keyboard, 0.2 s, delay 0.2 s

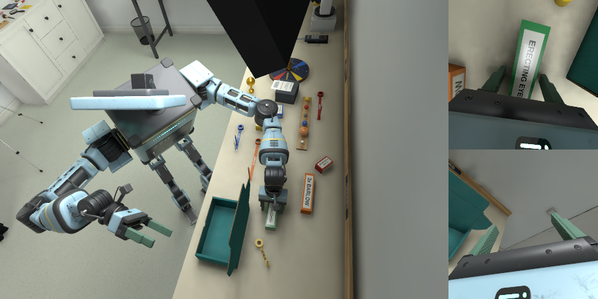R -271 661 213, 89 19 -41, -4 -88 -48, 110. L 56 1059 437, -4 98 -20, -98 0 22, 70. Base. Camera 1082, -12 80 59, 99 14 0

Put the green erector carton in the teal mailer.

L> x33
